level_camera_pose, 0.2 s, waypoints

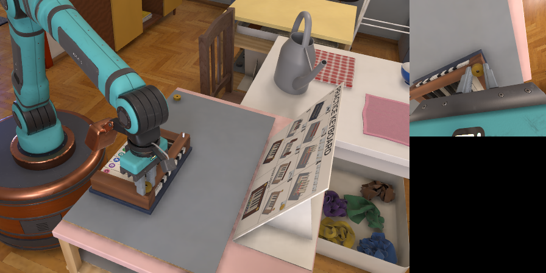R -92 640 567, 0 100 0, -55 0 -84, 25. Camera 731, 5 64 76, 100 -8 0
R477660392500600500445500416025

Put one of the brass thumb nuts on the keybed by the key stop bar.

R477660392500600501444500417000
